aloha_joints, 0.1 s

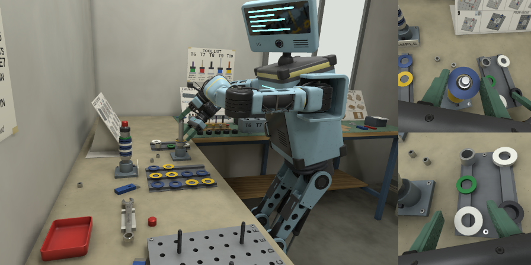R joints 95 53 -102 121 28 -52 -109, 515 -175 63, 66 26 -70, 36 -93 0, 69. L joints 104 16 -85 105 43 -84 -103, 544 -26 212, 69 -16 -70, -23 -97 0, 48. Torso joints 472. Base. Camera 619 1209 463, -13 -96 -26, -99 12 4
[1.812, 0.276, -1.476, 1.841, 0.759, -1.464, -1.805, 0.44, 1.666, 0.922, -1.787, 2.114, 0.482, -0.901, -1.899, 0.62, 0.472, 0.000, 0.000, 0.000]

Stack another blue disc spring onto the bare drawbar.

[1.801, 0.276, -1.485, 1.840, 0.745, -1.456, -1.800, 0.31, 1.666, 0.922, -1.787, 2.114, 0.482, -0.900, -1.899, 0.62, 0.472, 0.000, 0.000, 0.000]
